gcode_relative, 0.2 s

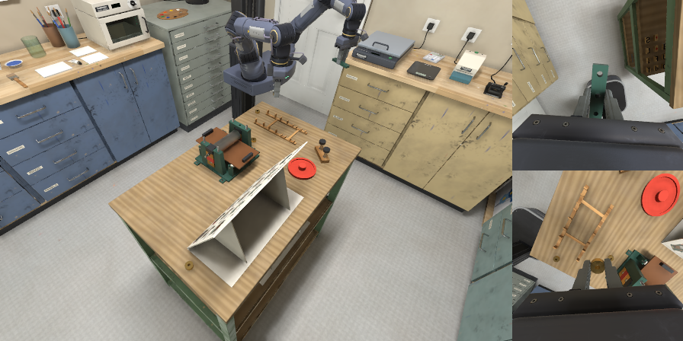R 498 -506 232, 0 0 -100, 65 -76 0, 23. L 535 -3 218, 0 0 -100, -30 -95 0, 23. Base. Camera 1036 -1280 777, -42 52 -74, 75 66 4

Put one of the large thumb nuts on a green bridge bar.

T1 G91 G1 X-0.1 Y0.3 Z0.1 A0.0 B0.0 C0.0 S13.3
T2 G91 G1 X-0.1 Y0.3 Z0.0 A0.0 B0.0 C0.0 S14.3
M100 (base) -32.0 -8.3 1.6
